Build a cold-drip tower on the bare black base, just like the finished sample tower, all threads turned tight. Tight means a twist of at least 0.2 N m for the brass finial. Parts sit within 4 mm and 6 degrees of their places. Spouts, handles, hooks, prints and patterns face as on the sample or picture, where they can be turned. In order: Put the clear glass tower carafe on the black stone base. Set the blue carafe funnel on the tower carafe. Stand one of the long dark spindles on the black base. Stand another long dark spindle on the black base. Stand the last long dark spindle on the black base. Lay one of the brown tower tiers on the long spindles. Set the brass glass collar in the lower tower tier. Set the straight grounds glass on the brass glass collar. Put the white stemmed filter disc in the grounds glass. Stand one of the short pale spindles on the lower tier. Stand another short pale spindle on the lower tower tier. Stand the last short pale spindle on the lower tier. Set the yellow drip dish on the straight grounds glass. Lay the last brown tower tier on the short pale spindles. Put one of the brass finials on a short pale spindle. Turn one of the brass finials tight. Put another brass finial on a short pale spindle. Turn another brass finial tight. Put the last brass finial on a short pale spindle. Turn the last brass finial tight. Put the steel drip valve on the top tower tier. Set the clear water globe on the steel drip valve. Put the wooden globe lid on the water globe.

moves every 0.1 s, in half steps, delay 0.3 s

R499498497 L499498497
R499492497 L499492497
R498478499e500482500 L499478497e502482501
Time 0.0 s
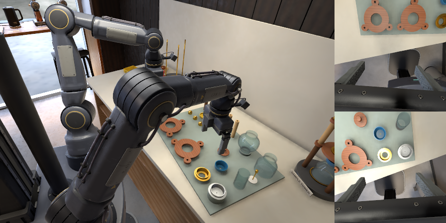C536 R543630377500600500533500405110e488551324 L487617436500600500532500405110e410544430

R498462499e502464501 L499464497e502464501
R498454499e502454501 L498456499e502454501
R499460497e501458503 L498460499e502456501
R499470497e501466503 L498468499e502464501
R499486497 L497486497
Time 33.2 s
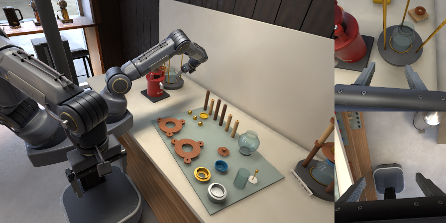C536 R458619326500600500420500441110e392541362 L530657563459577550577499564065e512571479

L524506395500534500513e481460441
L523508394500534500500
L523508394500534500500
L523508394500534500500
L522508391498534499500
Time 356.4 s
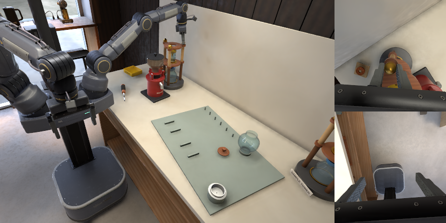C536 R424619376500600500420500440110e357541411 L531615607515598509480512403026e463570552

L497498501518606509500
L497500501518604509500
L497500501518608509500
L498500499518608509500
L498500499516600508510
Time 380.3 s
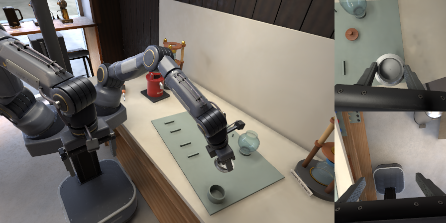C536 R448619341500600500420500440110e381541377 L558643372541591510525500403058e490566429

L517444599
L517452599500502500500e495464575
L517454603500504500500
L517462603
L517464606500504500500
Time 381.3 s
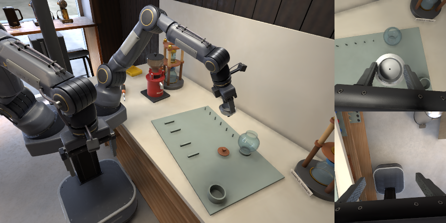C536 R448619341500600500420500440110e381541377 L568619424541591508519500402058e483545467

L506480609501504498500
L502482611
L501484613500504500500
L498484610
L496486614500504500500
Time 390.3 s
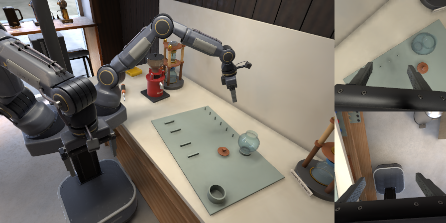C536 R448619341500600500420500440110e381541377 L591637458536593492478500402076e496557472

L534528398
L535532397
L532532406
L519522441
hold
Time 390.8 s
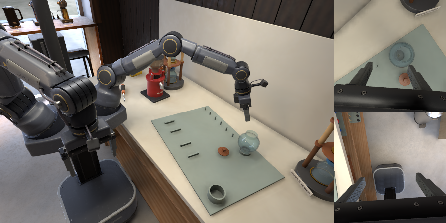C536 R448619341500600500420500440110e381541377 L601645431536593491476500403076e506573456

hold
L496496502
L497506501
L503540502
L509572504
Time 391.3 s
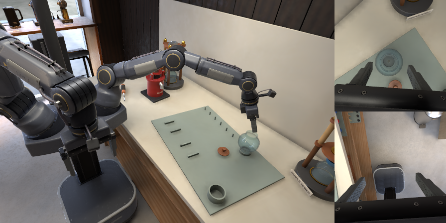C536 R448619341500600500420500440110e381541377 L604648423536593491476500403076e508581451

L511576502
L507554500
L500526500
hold
hold
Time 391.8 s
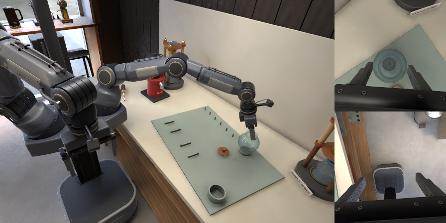C536 R449619341500600500420500440110e381541377 L606663423536593491476500403076e512590450

L497496501499500497460
L497496501501500498460
L497496501500500500460
hold
hold
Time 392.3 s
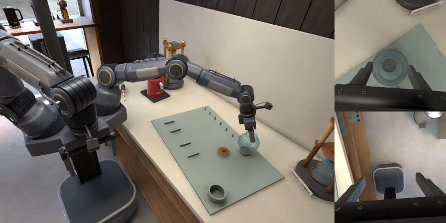C536 R448619341500600500420500440110e381541377 L606664423537593491476500403076e511590450

hold
hold
L496498500500500500460
L496498500500500500460
L494498501500500500490
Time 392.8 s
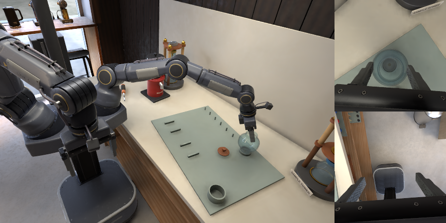C536 R448619341500600500420500440110e381541377 L606664423536593491476500403058e512591450

L496494502500500500490
L497480501500500500490
L497464501
L497452501
L497454501
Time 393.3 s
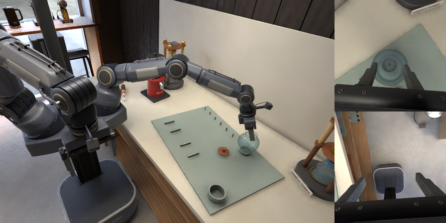C536 R448619341500600500420500440110e381541377 L606663423536593491476500403055e511590450

L497470501
hold
hold
hold
hold
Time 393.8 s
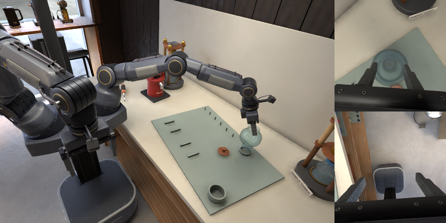C536 R448619341500600500420500440110e381541377 L606656423536593491476500403055e511587450

hold
L493494500
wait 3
L490454515
L482414531
L475398550
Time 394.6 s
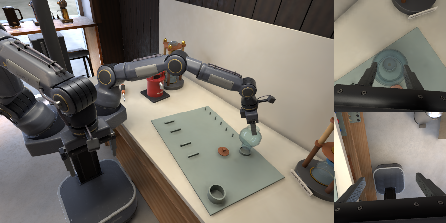C536 R448619341500600500420500440110e381541377 L606655423536593491476500403055e510586451

L467414562
L465422577
L462432581
L463436588
L460440591
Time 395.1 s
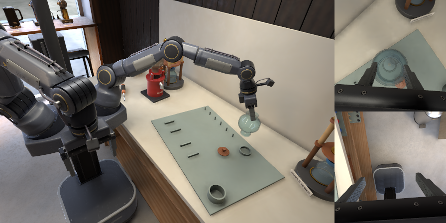C536 R448619341500600500420500440110e381541377 L601636435537593491476500403055e503567460

L461444594
L459448593
L459452593
L459454597
L459454597500496500500
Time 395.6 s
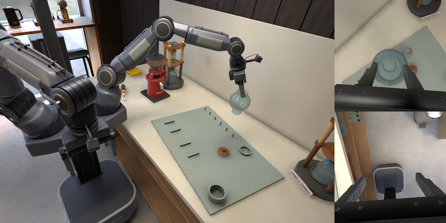C536 R448619341500600500420500440110e381541377 L591621458537593491476500403055e491553473

L458456599500492500500
L457458596500486500500
L454460597500480500500
L453460598501476498500
L451462599501476498500
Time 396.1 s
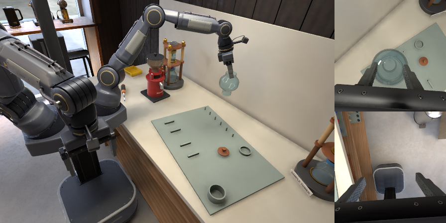C536 R448619341500600500420500440110e381541377 L581610483537593492480500402055e481545483

L451464595500478500500
L447464597500478500500
L446466596501476498500
L443466596501476498500
L443466596501476498500
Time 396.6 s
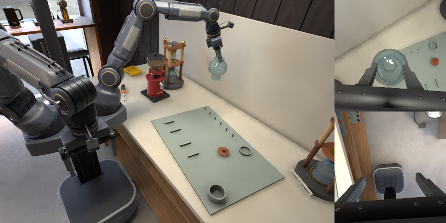C536 R448619341500600500420500440110e381541377 L569601509538593500500500400055e471540487

L442466594500478500500
L439468594500478500500
L438468593501476498500
L439468591501476498500
L438468593501476498500
